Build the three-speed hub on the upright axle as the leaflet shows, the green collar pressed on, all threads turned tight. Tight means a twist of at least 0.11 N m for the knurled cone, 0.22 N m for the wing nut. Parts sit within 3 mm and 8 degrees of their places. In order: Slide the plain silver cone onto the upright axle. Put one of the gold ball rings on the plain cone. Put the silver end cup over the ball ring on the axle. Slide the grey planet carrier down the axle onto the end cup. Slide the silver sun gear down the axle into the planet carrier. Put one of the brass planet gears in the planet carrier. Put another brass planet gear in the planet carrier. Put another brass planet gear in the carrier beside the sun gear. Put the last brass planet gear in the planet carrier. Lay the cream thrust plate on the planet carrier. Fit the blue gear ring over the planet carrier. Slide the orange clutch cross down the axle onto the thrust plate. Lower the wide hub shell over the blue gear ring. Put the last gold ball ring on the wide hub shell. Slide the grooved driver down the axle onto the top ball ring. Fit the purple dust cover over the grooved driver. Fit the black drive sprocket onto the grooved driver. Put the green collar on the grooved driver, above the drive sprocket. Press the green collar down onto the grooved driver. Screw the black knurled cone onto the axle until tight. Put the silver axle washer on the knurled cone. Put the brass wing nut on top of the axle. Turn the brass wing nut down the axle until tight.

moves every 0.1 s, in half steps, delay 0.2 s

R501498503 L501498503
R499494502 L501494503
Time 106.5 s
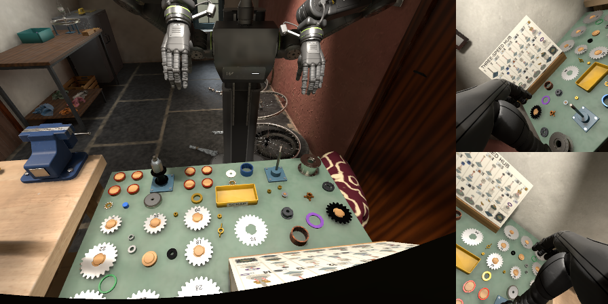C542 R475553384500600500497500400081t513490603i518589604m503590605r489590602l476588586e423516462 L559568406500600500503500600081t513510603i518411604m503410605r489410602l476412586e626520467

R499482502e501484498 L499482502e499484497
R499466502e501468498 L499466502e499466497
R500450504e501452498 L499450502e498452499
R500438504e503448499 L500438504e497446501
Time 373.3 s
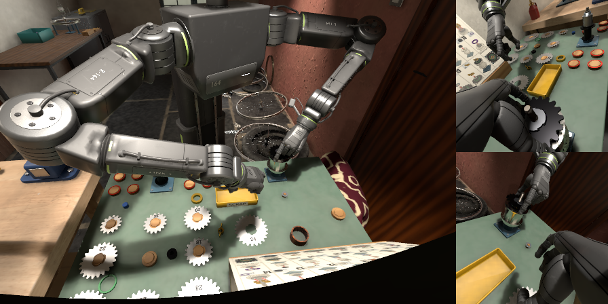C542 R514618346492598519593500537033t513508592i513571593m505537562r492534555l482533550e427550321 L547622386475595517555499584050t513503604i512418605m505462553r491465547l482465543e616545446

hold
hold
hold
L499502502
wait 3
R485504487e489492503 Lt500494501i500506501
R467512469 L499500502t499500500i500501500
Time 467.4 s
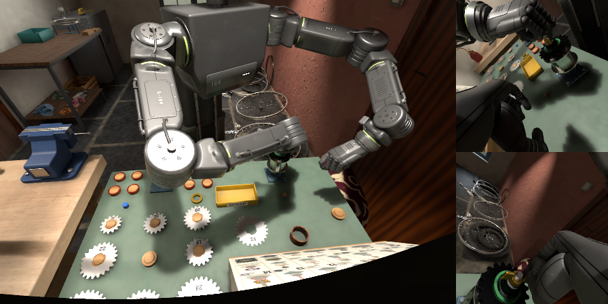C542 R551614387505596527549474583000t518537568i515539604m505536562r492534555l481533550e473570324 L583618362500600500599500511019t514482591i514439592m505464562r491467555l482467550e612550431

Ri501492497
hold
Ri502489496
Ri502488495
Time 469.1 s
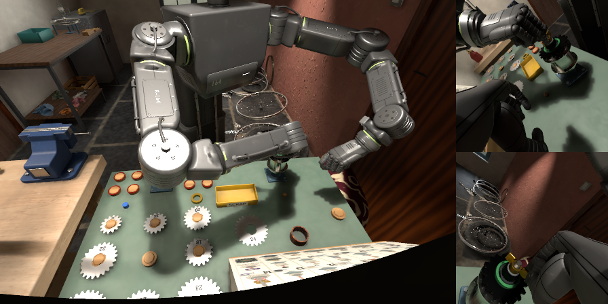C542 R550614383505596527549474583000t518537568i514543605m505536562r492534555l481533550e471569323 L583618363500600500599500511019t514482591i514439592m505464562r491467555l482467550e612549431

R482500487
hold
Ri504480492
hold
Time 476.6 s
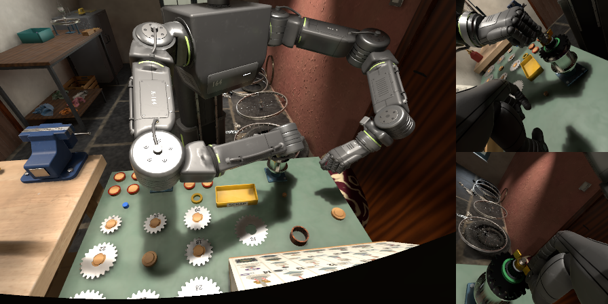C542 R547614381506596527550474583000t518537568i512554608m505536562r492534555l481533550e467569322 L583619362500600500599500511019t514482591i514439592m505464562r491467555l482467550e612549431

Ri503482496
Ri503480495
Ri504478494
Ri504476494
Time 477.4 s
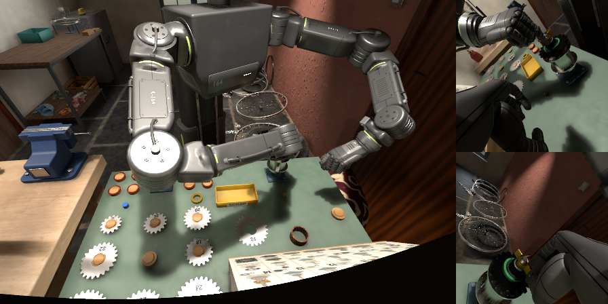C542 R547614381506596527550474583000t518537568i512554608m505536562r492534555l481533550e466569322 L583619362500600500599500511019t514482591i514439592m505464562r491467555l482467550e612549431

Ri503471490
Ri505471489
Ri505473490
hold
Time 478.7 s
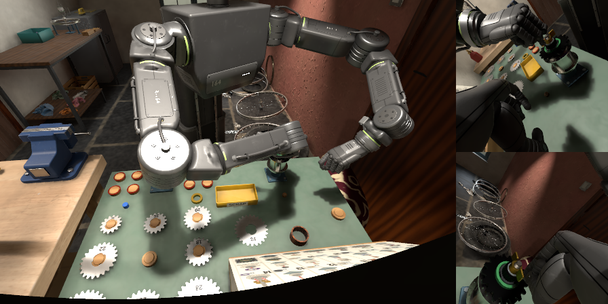C542 R551613384505596527549474583000t518536568i516531601m505536562r492534555l481533550e472568323 L582618362500600500599500511019t514482591i514439592m505464562r491467555l482467550e612549431

R482432483496506500500i499505502
R467438465492514502500i498510505
R449456440485524505500i498511505e429446471
R432474421482532508500e409440473
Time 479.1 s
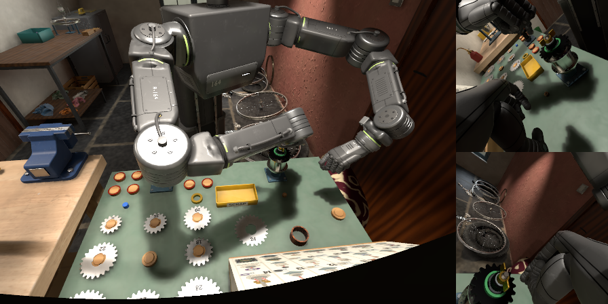C542 R550602382506597525551476583000t518536568i516531600m505536562r492534555l481533550e469562320 L583618362500600500599500511019t514482591i514439592m505464562r491467555l482467550e612549431

R423486409480536511500
R420490407480538511500
R421492408480538511500
R427494414481534510500
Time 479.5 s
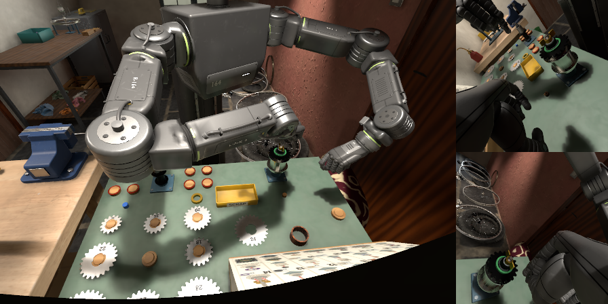C542 R540598370505599515565485575000t518537568i515540605m505536562r492534555l481533550e457554316 L583618362500600500599500511019t514482591i514439592m505464562r491467555l482467550e612549431

R442496432483528509500
R457496450487520506500
R477498473
hold
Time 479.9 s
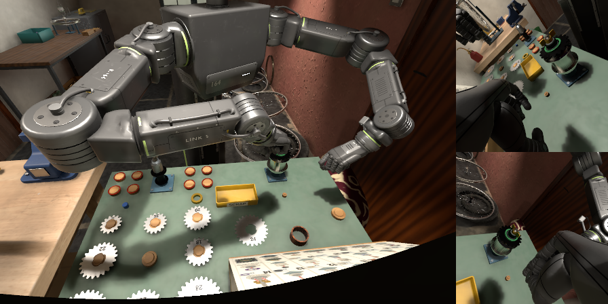C542 R527597353501600502580498559000t518537568i515540605m505536562r492534555l481533550e437548317 L582618362500600500599500511019t514482591i514439592m505464562r491467555l482467550e612549431

R497500498
hold
hold
hold
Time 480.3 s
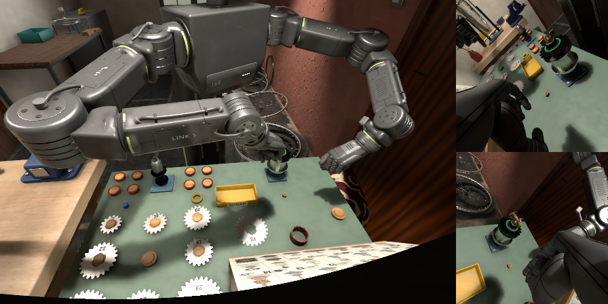C542 R525597351500600500582500557000t518537568i515540605m505536562r492534555l481533550e435547318 L582618362500600500599500511019t514482591i514439592m505464562r491467555l482467550e612549431

R507500511503494499500
R516502523505488499500
R529506538508478498500
R538508550511468497500e565518491
R546510557514462496500e580522493
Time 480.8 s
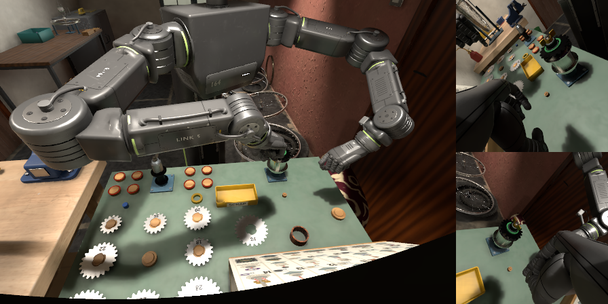C542 R526597353500600502580498561000t518537568i515540605m505536562r492534555l481533550e437548317 L582618362500600500599500511019t514482591i514439592m505464562r491467555l482467550e612549431

R550510561515460495500e583528497
R551512564515460495500e587530502
R551512564515458495500
R549510563516458496500
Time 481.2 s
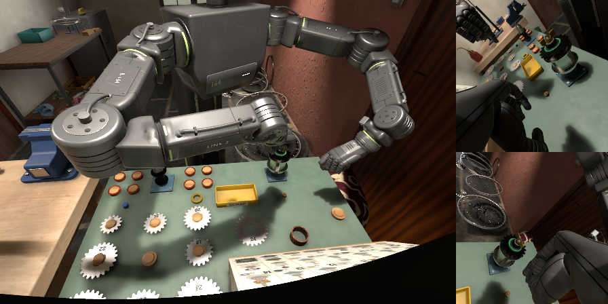C542 R535599362501599510564492576000t518537568i515540605m505536562r492534555l481533550e449551316 L582618362500600500599500511019t514482591i514439592m505464562r491467555l482467550e612549431

R549510563516458496500
R549510563515460495500
R547512562515462495500
R542518552512468495500
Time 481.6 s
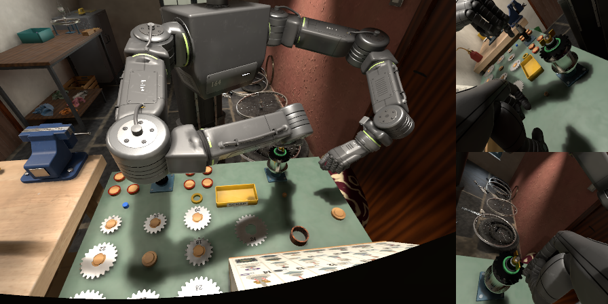C542 R544601373499598520542482589000t518537568i515540605m505536562r492534555l481533550e465558318 L582618362500600500599500511019t514482591i514439592m505464562r491467555l482467550e612549431

R531528539509476496500
R516540523506486497500
R503548511e514524515
R496548502
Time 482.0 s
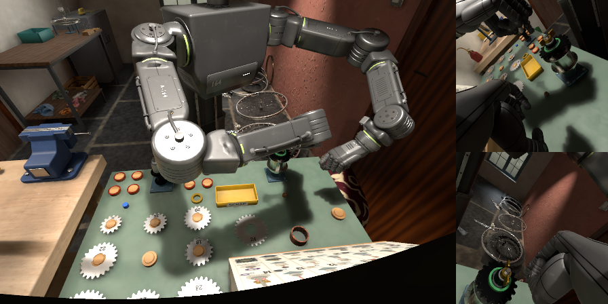C542 R551606382497596527524475594000t518537568i515540605m505536562r492534555l481533550e480566324 L583618362500600500599500511019t514482591i514439592m505464562r491467555l482467550e612549431

R493540500
R489526498
R482512499
R478504499
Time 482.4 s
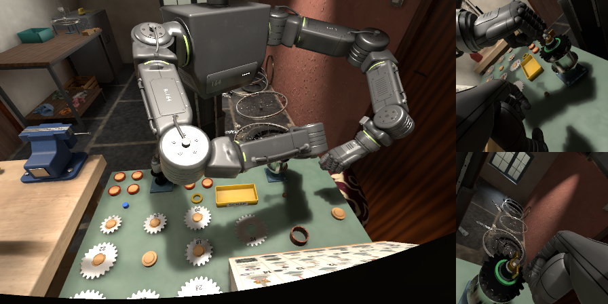C542 R551613383497596528523474594000t518537568i515540605m505536562r492534555l481533550e480569325 L583618362500600500599500511019t514482591i514439592m505464562r491467555l482467550e612549431

R476500498
R475500499
R472500500
Ri501496499
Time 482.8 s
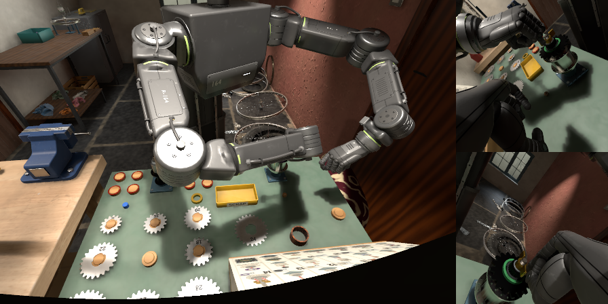C542 R549614382498596527524474594000t518537568i514543605m505536562r492534555l481533550e477569325 L583619362500600500599500511019t514482591i514439592m505464562r491467555l482467550e612549431

hold
R476498505
hold
Ri501493498
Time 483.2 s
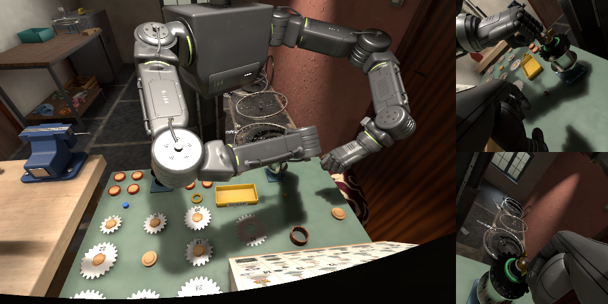C542 R548614381498596527524474594000t518537568i514545606m505536562r492534555l481533550e475569324 L583619362500600500599500511019t514482591i514439592m505464562r491467555l482467550e612549431

hold
R480500507i501492498
R474500508i502491497
R473500510
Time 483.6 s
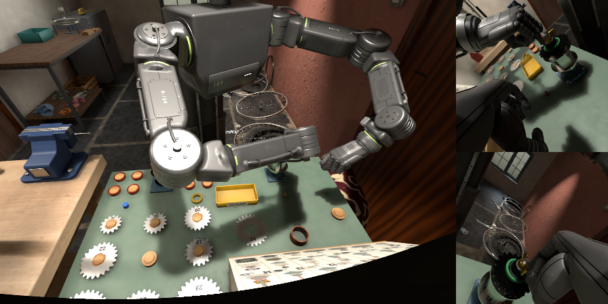C542 R548614381498596527524474593000t518537568i514545606m505536562r492534555l481533550e475569324 L583619362500600500599500511019t514482591i514439592m505464562r491467555l482467550e612549431

hold
Ri501492497
Ri502491497
hold
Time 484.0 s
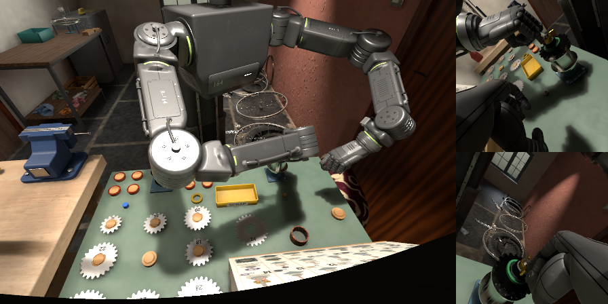C542 R547614382499596527524474593000t518537568i514543605m505536562r492534555l481533550e474569324 L583619362500600500599500511019t514482591i514439592m505464562r491467555l482467550e612549431

Ri502490497
Ri502489496
R487500506i502489496
R498500503i502488495
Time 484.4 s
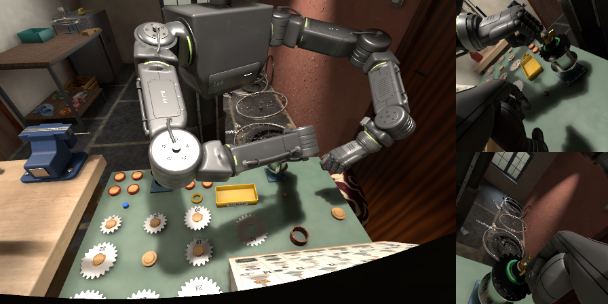C542 R547614382499596527524474593000t518537568i514542605m505536562r492534555l481533550e474569324 L583619362500600500599500511019t514482591i514439592m505464562r491467555l482467550e612549431

R506498501
R512496500
R511486497
R506472497i501494497
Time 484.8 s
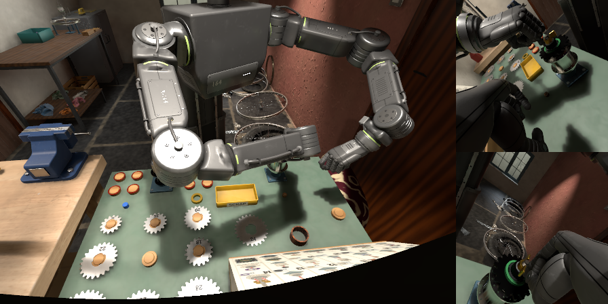C542 R548614382498596527523474594000t518537568i515537603m505536562r492534555l481533550e476569324 L582618362500600500599500511019t514482591i514439592m505464562r491467555l482467550e612549431

R502450497i500499500
R496436495i499503502e502462485
R484432484496506500500i499505502e484454477
R468440468490514501500i499505502
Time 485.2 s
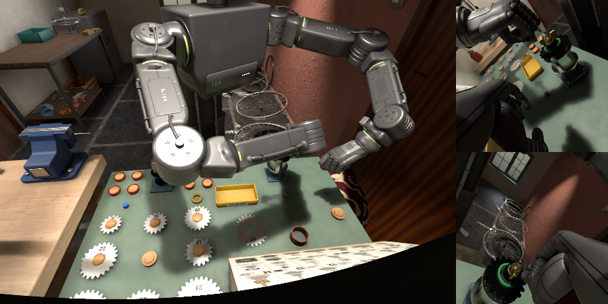C542 R549608382497596527523474594000t518537568i516533602m505536562r492534555l481533550e478568324 L583619362500600500599500511019t514482591i514439592m505464562r491467555l482467550e612549431

R450458443485524503500
R436474423480532502500i499503501
R427486414477536503500
R424490412477538503500e385458482
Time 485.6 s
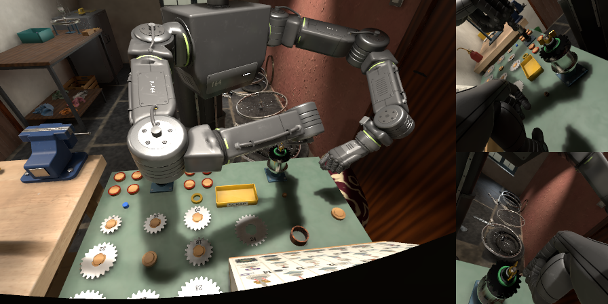C542 R544599375499598521533480593000t518537568i515539604m505536562r492534555l481533550e472559319 L583618362500600500599500511019t514482591i514439592m505464562r491467555l482467550e612549431

R427492414477536503500e392458491
R433492420479534504500
R447492437482528503500
R462496455486520504500
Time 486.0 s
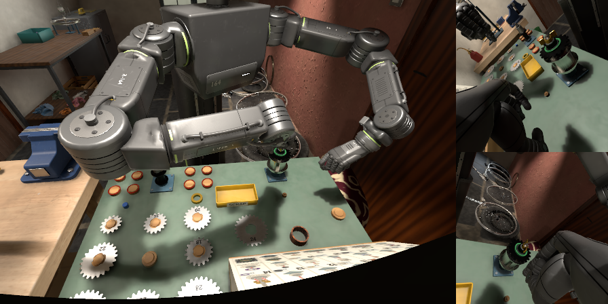C542 R530597357501600506555495583000t518537568i514540605m505536562r492534555l481533550e447551316 L582618362500600500599500511019t514482591i514439592m505464562r491467555l482467550e612549431

R477498475
hold
hold
R499498502500500500500
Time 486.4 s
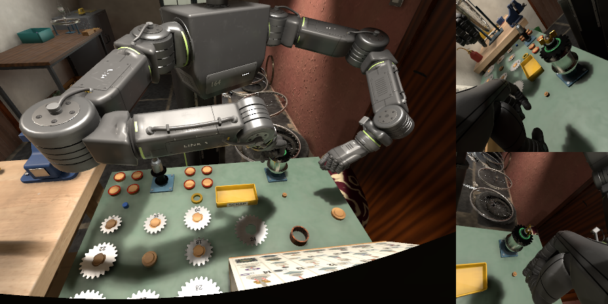C542 R525597351500600500562500578000t518537568i514540605m505536562r492534555l481533550e440549317 L582618362500600500599500511019t514482591i514439592m505464562r491467555l482467550e612549431

hold
hold
hold
hold
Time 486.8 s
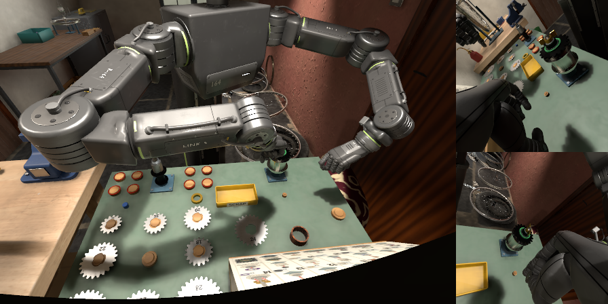C542 R525597351500600500562500578000t518537568i514540605m505536562r492534555l481533550e440548317 L582618362500600500599500511019t514482591i514439592m505464562r491467555l482467550e612549431

hold
hold
hold
hold
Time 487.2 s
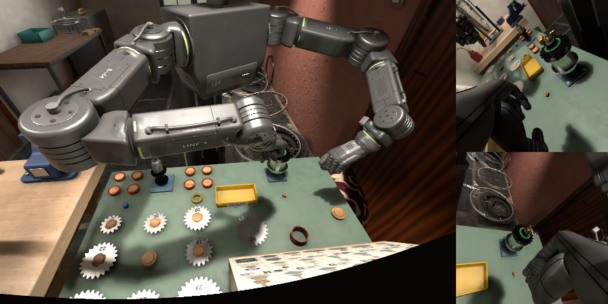C542 R525597351500600500562500578000t518537568i514540605m505536562r492534555l481533550e440549317 L582618362500600500599500511019t514482591i514439592m505464562r491467555l482467550e612549431

done
